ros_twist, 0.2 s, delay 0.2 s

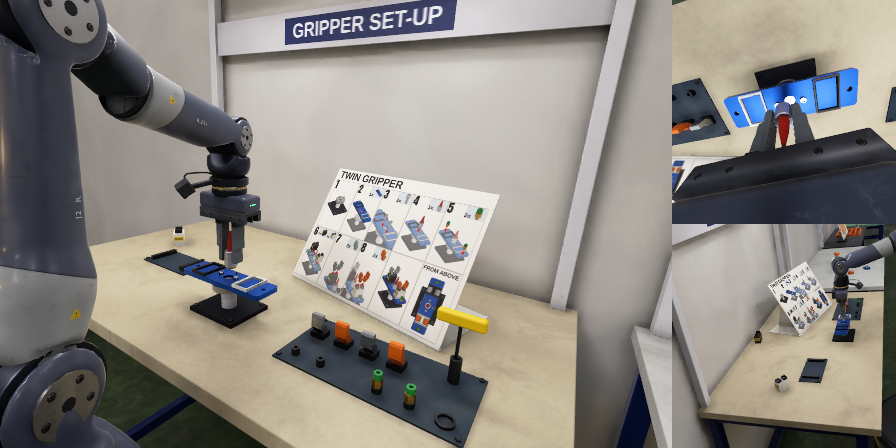R 422 104 121, -1 -1 -100, -6 100 0, 23. Base. Camera -42 -423 373, 82 51 -26, 54 -84 5

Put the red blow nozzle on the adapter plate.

twist: {linear: {x: 0.000, y: 0.000, z: 0.000}, angular: {x: 0.00, y: 0.00, z: 0.00}}
gripper: {position: 0.001}
cmd_vel: {linear: {x: 0.000, y: 0.000}, angular: {z: 0.00}}
